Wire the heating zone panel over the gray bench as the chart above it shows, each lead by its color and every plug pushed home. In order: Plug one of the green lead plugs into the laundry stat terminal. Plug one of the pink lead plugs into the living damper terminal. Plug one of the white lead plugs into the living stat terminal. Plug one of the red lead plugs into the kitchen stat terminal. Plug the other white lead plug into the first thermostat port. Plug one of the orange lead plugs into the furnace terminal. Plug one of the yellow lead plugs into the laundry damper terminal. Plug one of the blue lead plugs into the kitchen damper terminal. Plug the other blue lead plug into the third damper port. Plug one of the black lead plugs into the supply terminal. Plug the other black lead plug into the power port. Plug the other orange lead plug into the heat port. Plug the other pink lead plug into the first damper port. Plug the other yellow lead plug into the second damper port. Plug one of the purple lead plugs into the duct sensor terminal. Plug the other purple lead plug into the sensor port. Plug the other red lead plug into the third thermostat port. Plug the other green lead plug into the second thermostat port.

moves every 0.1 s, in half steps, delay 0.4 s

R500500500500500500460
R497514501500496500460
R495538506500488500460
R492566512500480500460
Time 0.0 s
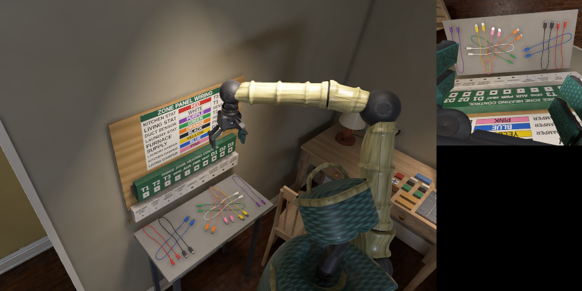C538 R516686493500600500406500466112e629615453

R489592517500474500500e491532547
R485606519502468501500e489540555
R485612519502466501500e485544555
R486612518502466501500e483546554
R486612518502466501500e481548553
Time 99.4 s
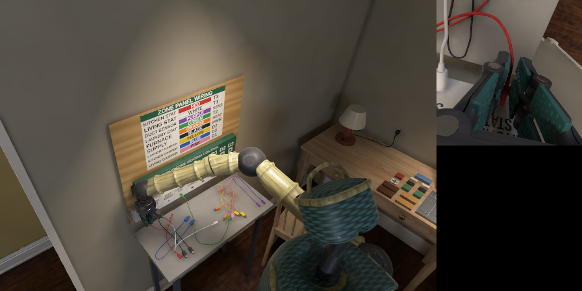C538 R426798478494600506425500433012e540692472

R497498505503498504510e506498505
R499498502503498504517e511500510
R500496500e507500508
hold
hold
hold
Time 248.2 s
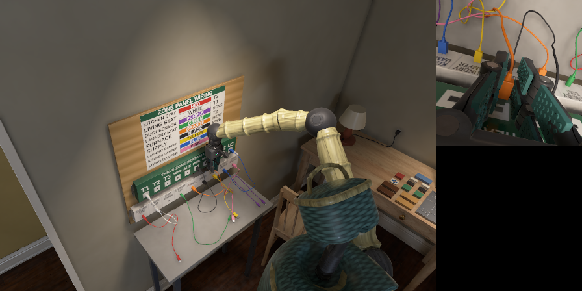C538 R503764540497600504424500435015e603656492

R492500512
R491500513
R491500509
R491500509
R494500508
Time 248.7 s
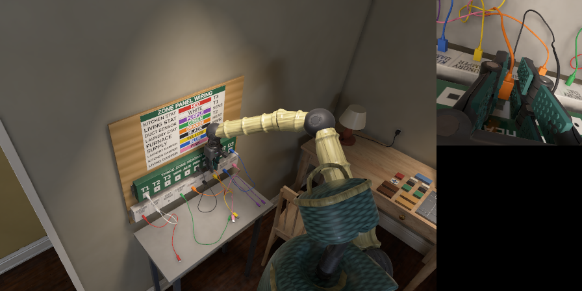C538 R502765541497600503425500434015e602657492

hold
hold
hold
hold
R495500506501500503500
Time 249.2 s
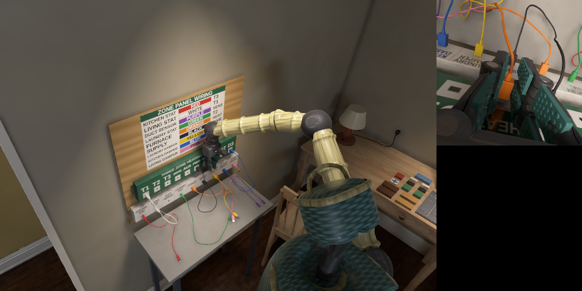C538 R500765544498600502425500434015e600659493

R490500511
R489500512504500502500
R489502512
hold
R495500506
hold
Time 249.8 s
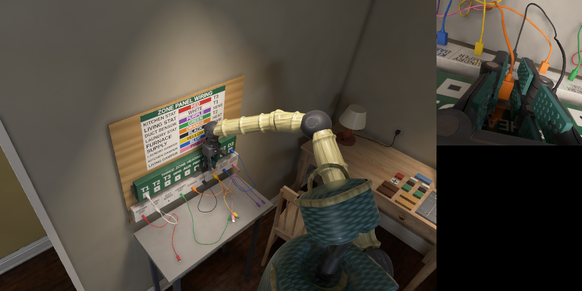C538 R500765544497600502425499434015e600660493

R494500508
hold
hold
R498500504501500503510
R500500500501500503513
R502502496
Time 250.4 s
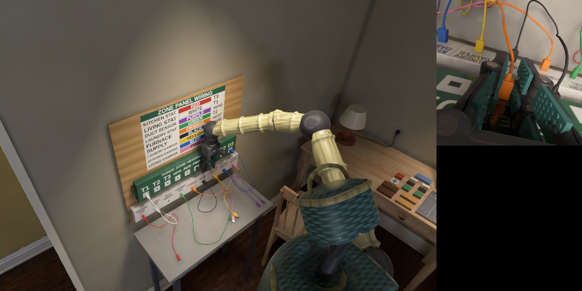C538 R499765545497600503425500434015e599660493

R505496496
R509480491
R515468483500496500526
R526470471501480498500
R536480460501464498500
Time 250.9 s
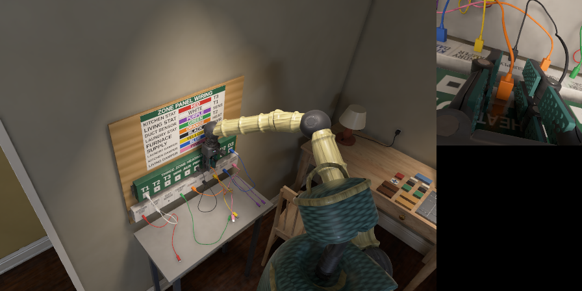C538 R499765545496600503425499434028e600659493

R548498451500444500500e570492509
R557514446500428500500e583506518
R561522444500420500500e583512518
R560522441498418499500e579516516
R554526444499418497500e571524519
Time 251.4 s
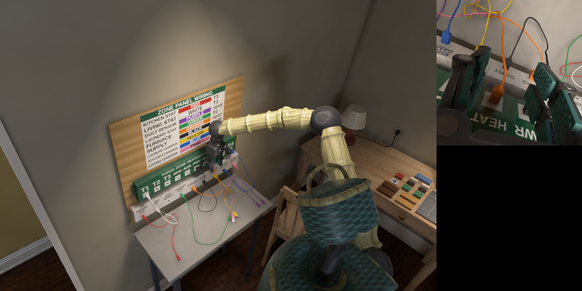C538 R506759537496600504439500421054e607653491

R550534452501420498500e563532522
R540544462498420499500e551542524
R531552471498420499500e536550526
R524558476501418498500e526552527
R522562480501418498500e520554526
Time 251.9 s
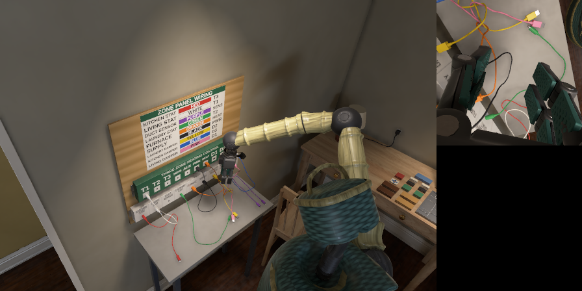C538 R522765522495600501511501401054e629656495

R521562482498418499500e517554524
R522562484500418500500e515554523
R520564483500420500500e511552522
R517568484501424498500e505552521
R509574491501436498500e497550519
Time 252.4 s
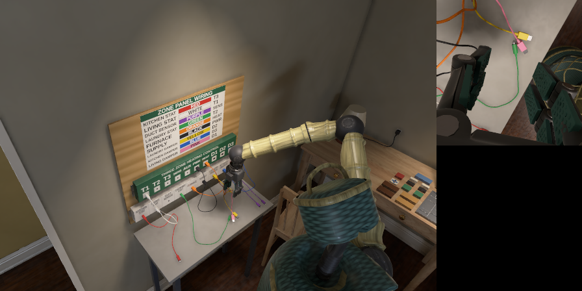C538 R530780515497600497578501437054e639669502

R504580497500448500500e486550518
R497582505500462500500e482552518
R493576510500472500500e478550516
R494562508500482500500e480540512
R495544504502488501500e485528508
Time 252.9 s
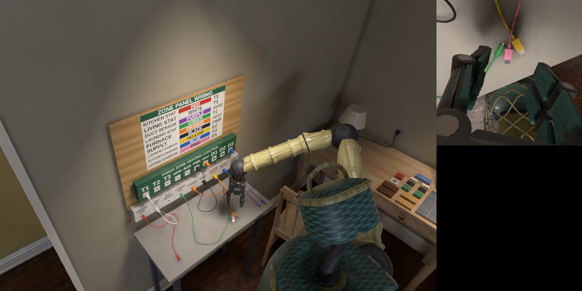C538 R534799512500600496600500501054e641683508

R497522501502494501500
hold
hold
hold
R500500500
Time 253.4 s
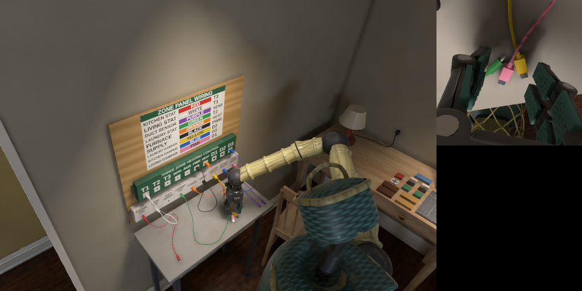C538 R533816514501600496598500522054e636695511

R500508500502504501467
R501524503506514501500
R503528504506516501500
R501514503504508500500
R500502500
hold
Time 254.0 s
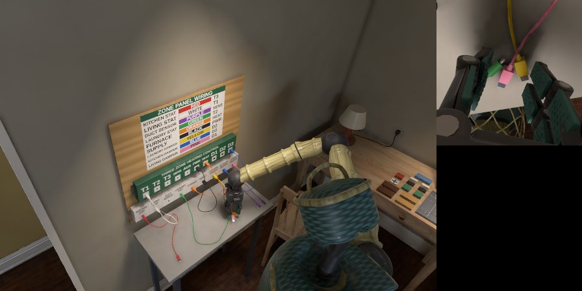C538 R533818514500600497598501520038e635696512

hold
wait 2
R500502500
R500506500500502500500
R500510500
R500510500
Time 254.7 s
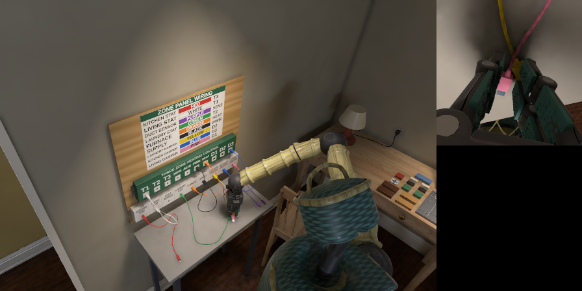C538 R533821514500600500599500514021e633696512

R501510498
R499510497e499510502
R498508499e499510502
R500500500e500500500
Re498494499
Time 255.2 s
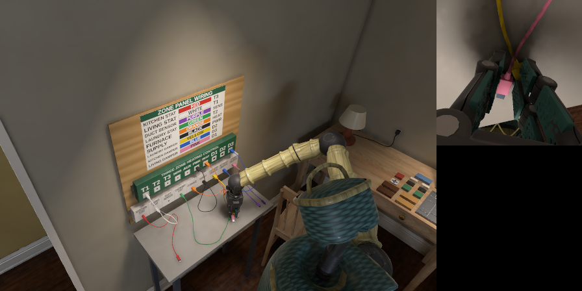C538 R533823514500600500599500513021e633697512

hold
hold
hold
hold
R499500497500500500479
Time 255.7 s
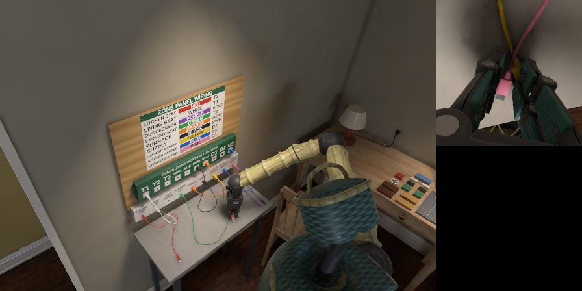C538 R533823514500600500599500513021e632697512

hold
hold
hold
hold
hold
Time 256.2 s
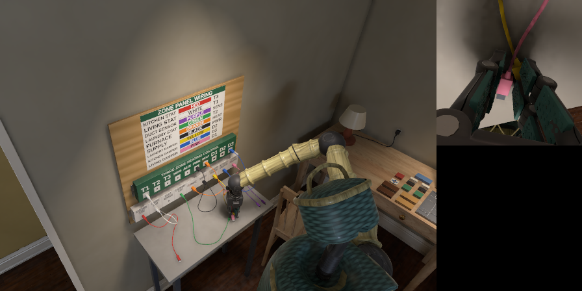C538 R533823514500600500599500513017e632697512

R505480503500496500500
R514462507500492500500
R541470521498478499500e547490495
R564492533495464497500e571512498
R562508532494466499500
R544516523496476498500
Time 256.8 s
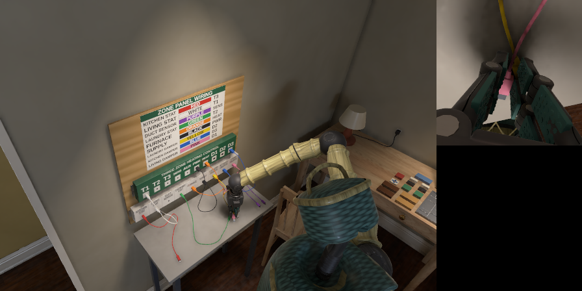C538 R534821515500600500599500515015e633696512

R521522511499488497500
R507524504501496498510
R502518501500498500507
hold
hold
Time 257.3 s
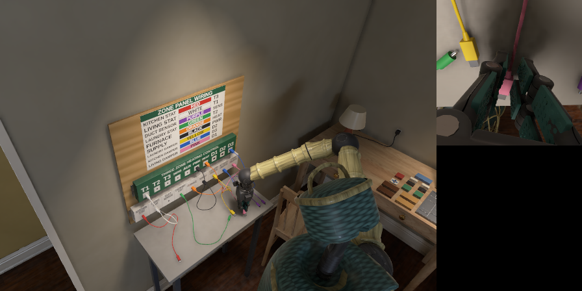C538 R547821521501600497592500540015e647697511

hold
hold
hold
hold
hold
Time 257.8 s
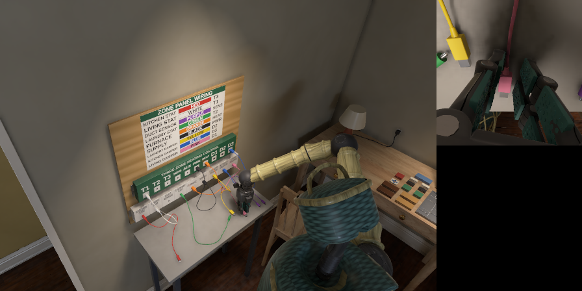C538 R548824522501600497591500541022e647699511

hold
hold
hold
hold
hold
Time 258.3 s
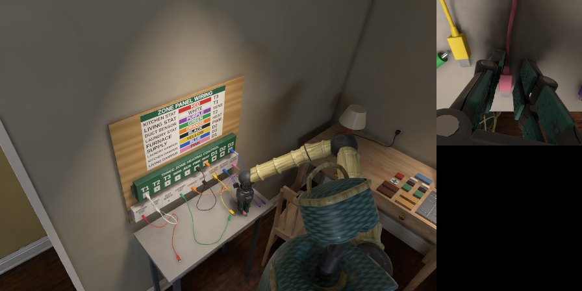C538 R548823522501600497591500541022e646699511

hold
hold
hold
R498500499500492500500
R496500500500480500500
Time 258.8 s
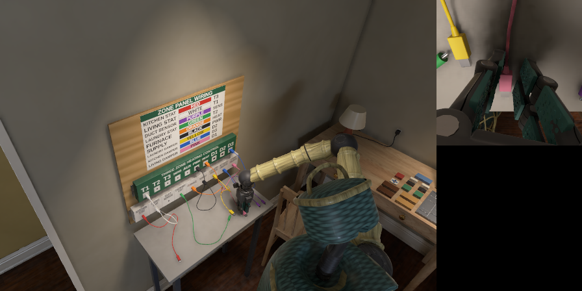C538 R548823522501600497591500541022e646699511

R493502501501472498500e492508503
R493502501499468497500
R496504500498476499500
R497508501
R500510500
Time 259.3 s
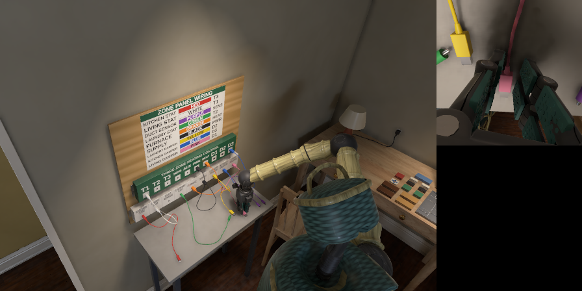C538 R547824522502600497587500549022e646699511

R500510500
R500510500
R501512498
R500500500
hold
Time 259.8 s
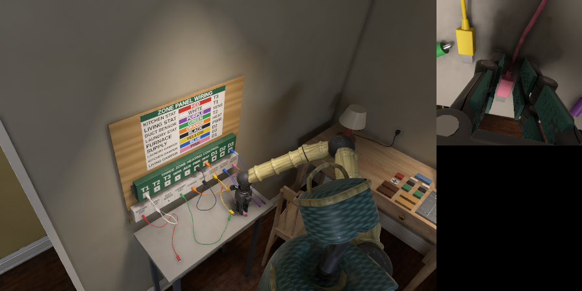C538 R546826522503600496579500561022e644701512

hold
hold
hold
hold
R499500497500500500478
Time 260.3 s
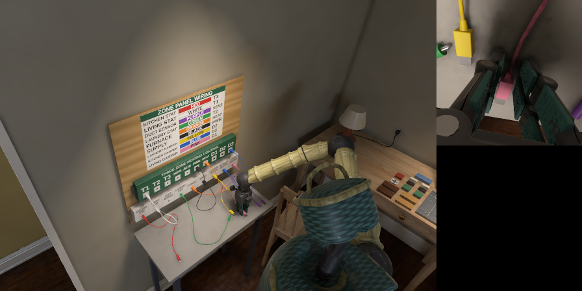C538 R546826522502600497579500561022e644701512

hold
hold
hold
hold
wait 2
R501476498
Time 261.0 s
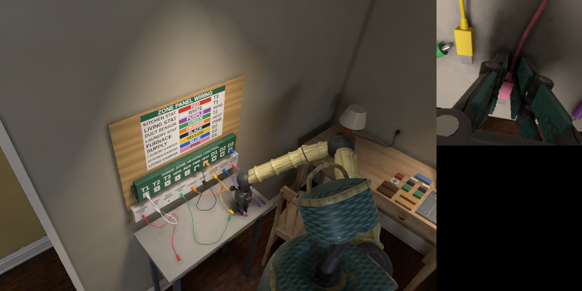C538 R546826522502600497579500561015e644701512

R507454490
R530454464e540464487
R553470437e557472485
R566472424500504500500e566470480
R563466427498514499500e563468479
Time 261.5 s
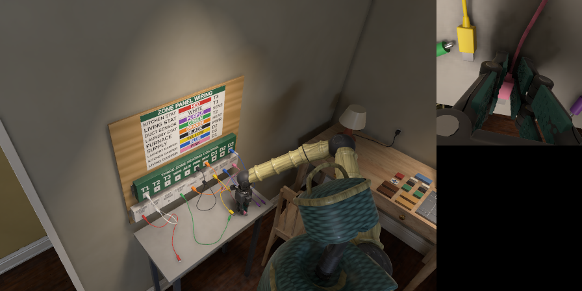C538 R547823522502600497579500561015e644700512

R519446476498538499500e532464483
R471426530498562499500e492462489
R443418563496572498500e469464495
R437420569498574499500e459466497
R439424565500576500500e457464496
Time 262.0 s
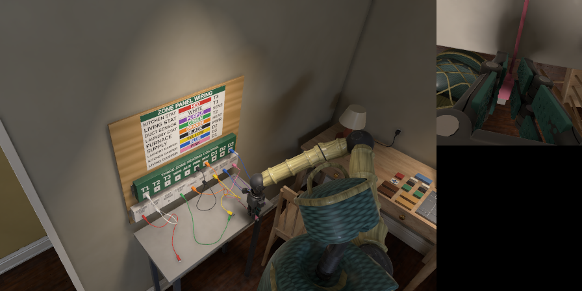C538 R561813505501600497584500554015e659690507

R444426561502578501500e458462494
R448432552502582501500e460460490
R456440540502584501500e464458488
R466448530500584500500e469458486
R473452522500584500500e473456483
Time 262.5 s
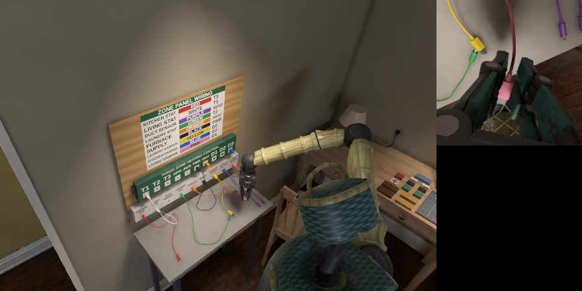C538 R546792522500600495599500487015e653680505

R477456518502584501500e472456481
R476456519502584501500e471452478
R476456517500584500500e467452476
R476458517500584500500e461452475
R475458518500584500500e460452473
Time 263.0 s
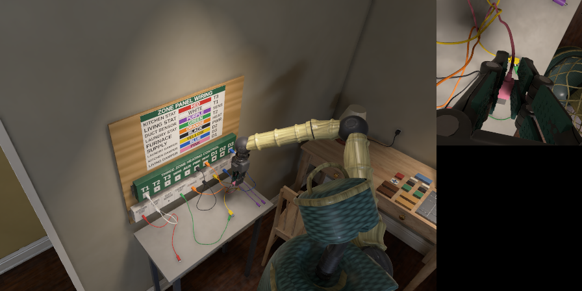C538 R536777531496600497560500420015e643669502

R474460520500586500500e454454472
R464470526502586501500e440464476
R456482533502582501500
R452498540500570500500
R448508543500554500500
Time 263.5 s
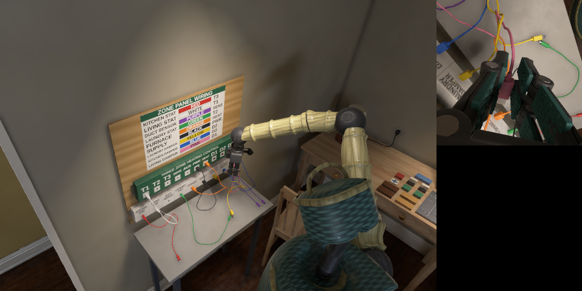C538 R529765536495600501483500401015e634656495

R457512539502532501500
R471510530502514501500
R485504515
R495500504502502501500
hold
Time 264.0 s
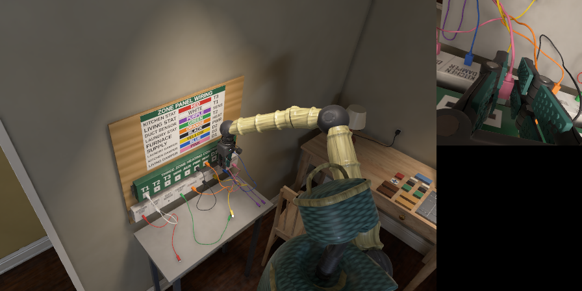C538 R517763547497600504427500431015e615652491

R501498498
hold
R500500500
R495500504
R490500511
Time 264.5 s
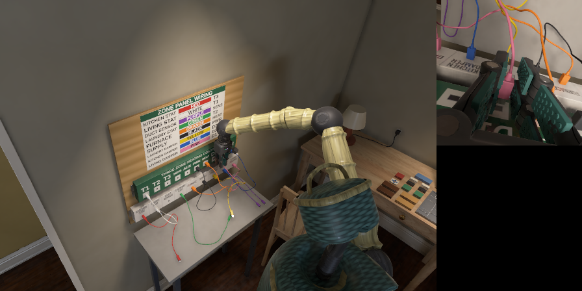C538 R514764550497600505424501435015e609654492

R489500512499500502500
R490500511
R493500510e498512508
R494498508
R495498506
hold
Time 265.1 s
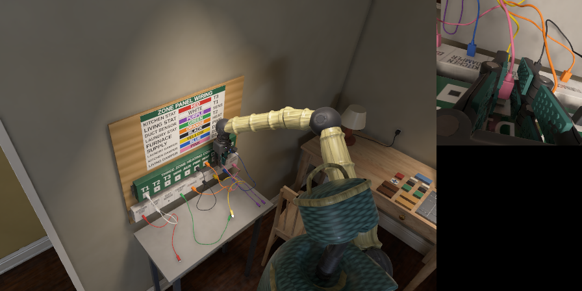C538 R513764552496600504424500435015e608656492

hold
hold
hold
R497498501
R495498506502500501500
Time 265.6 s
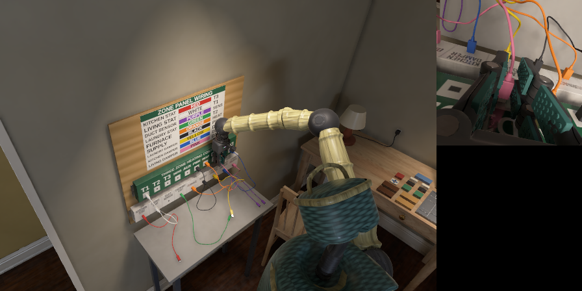C538 R512765553496600504424500435015e607658494

R490498511
R490498511504500502500
R490500511
hold
R495498506
R494498508
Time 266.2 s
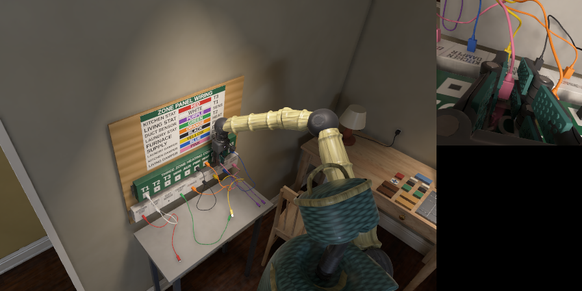C538 R511765554496600504424500434015e607658494

hold
hold
R496498503501500503510
R501498498501500503513
R502500496502500501500
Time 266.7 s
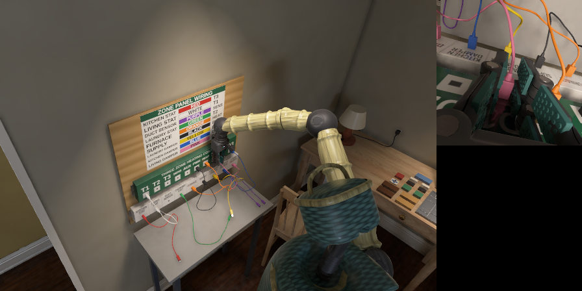C538 R510765555496600505425500434015e606659494

R503496495
R508480489
R516468481500496500540
R529474466500488500540
R539488451498478499530e552474491
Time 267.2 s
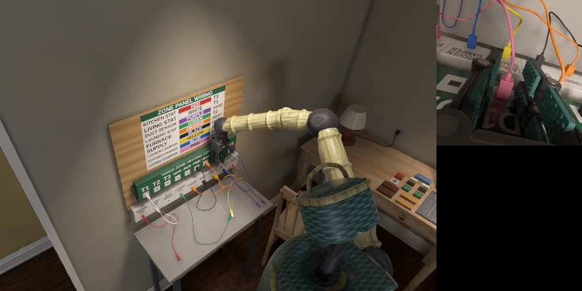C538 R510765554495600505425500434028e606658494

R546506443499468497500e558484496
R547522439499462497500
R549528435497462496500
R549526435497462496500
R549526435497460496500e551498502
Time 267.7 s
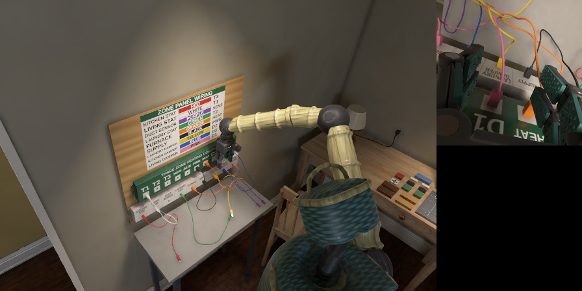C538 R518760546495600505433500426070e614651491

R549528435497460496500e551502502
R550528438497462496500e547500500
R548526437498464495500e543500500
R538520448500470496500
R528516463499476497500
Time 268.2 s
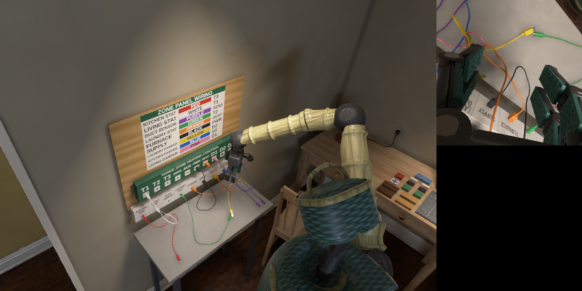C538 R531767528497600502465501406070e629649490

R515510481
hold
hold
hold
R498508499500482500484
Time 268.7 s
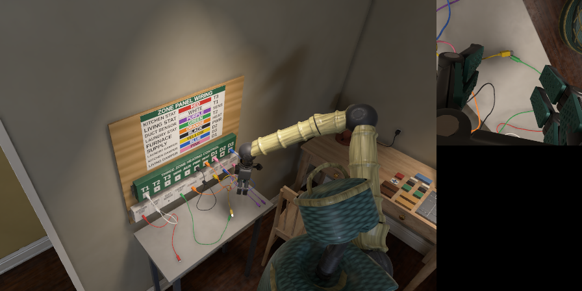C538 R542773515499600501493501400070e639648490

R496520498500460500500
R496532498500440500500e510544528
R495540497500424500500e514556534
R493544496500418500500e509558534
R491544495500416500500e506556532
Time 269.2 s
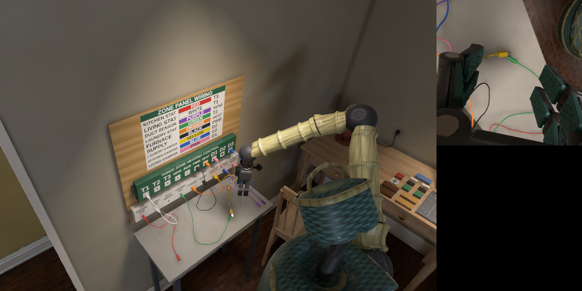C538 R542774514499600501502501400064e640649490

R491544495500414500500e503554529
R491546495500412500500e500554527
R492548498498414499500e498554526
R491550500498416499500e493552526
R486558511500424500500e484556526
